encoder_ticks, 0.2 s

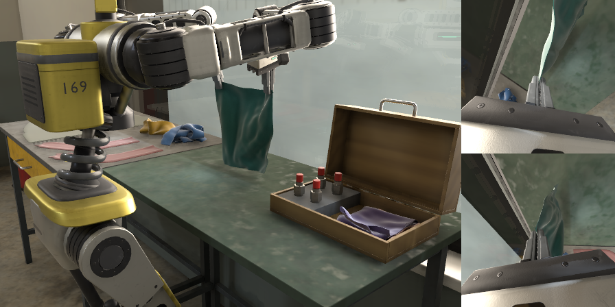R joints 101 18 -91 87 -91 71 -18, 518 23 1033, 30 28 -91, -95 7 -29, 2. L joints 104 50 -94 103 88 -86 -20, 492 221 1028, 26 2 -97, -92 -29 -25, 2. Torso joints 401. Base. Camera -343 -896 1207, 59 76 -28, 78 -62 -1
3192,2256,1009,3038,1013,2854,1842,2,3230,2614,980,3220,3045,1065,1826,2,401,0,0,2048

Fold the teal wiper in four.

3205,2289,1014,3037,1018,2868,1791,0,3236,2552,991,3171,3032,1068,1768,3,401,0,0,2048
